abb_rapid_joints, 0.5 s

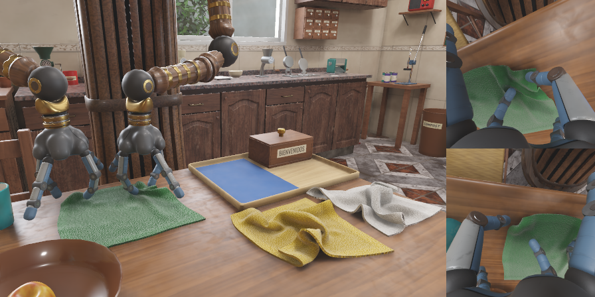R joints 101 48 -146 109 27 -66 -8, 328 -293 32, 2 4 -100, 61 79 4, 65, tips 0 -43 179, 145 0 157, 0 42 179, -146 0 157. L joints 45 11 -109 88 10 -82 -3, 349 -111 20, 1 -4 -100, -41 91 -4, 38, tips 0 28 177, 146 0 157, 0 -30 179, -145 0 159. Torso joints 609. Base. Camera 1167 -307 389, -83 47 -30, 49 87 0
T_ROB_R: MoveAbsJ [100.9,48.1,-146.2,109.0,27.2,-66.0,-8.1], vmax, fine, tool0;
T_ROB_R: g_MoveTo 64.7;
T_ROB_R: Set_thumb [0.0,-42.6,179.0];
T_ROB_R: Set_index [145.5,0.0,157.4];
T_ROB_R: Set_middle [0.3,41.7,178.6];
T_ROB_R: Set_ring [-146.3,0.0,157.3];
T_ROB_L: MoveAbsJ [45.3,10.5,-109.4,87.8,10.2,-82.0,-2.6], vmax, fine, tool0;
T_ROB_L: g_MoveTo 38.1;
T_ROB_L: Set_thumb [0.0,27.8,177.2];
T_ROB_L: Set_index [146.1,0.2,157.3];
T_ROB_L: Set_middle [-0.4,-29.8,178.6];
T_ROB_L: Set_ring [-145.1,0.3,158.5];
Set_torso [608.5];
Set_base [0.0,0.0,0.0];

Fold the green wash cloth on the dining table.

T_ROB_R: MoveAbsJ [94.7,50.6,-145.2,109.5,28.8,-66.7,-3.4], vmax, fine, tool0;
T_ROB_R: g_MoveTo 65.5;
T_ROB_R: Set_thumb [0.0,-43.0,179.0];
T_ROB_R: Set_index [145.4,0.0,157.4];
T_ROB_R: Set_middle [0.3,42.7,178.5];
T_ROB_R: Set_ring [-146.4,0.0,157.5];
T_ROB_L: MoveAbsJ [46.0,11.0,-110.6,88.0,10.4,-83.1,-1.1], vmax, fine, tool0;
T_ROB_L: g_MoveTo 69.3;
T_ROB_L: Set_thumb [0.0,48.0,179.8];
T_ROB_L: Set_index [145.2,0.3,157.5];
T_ROB_L: Set_middle [-0.4,-44.8,178.4];
T_ROB_L: Set_ring [-145.8,0.3,158.0];
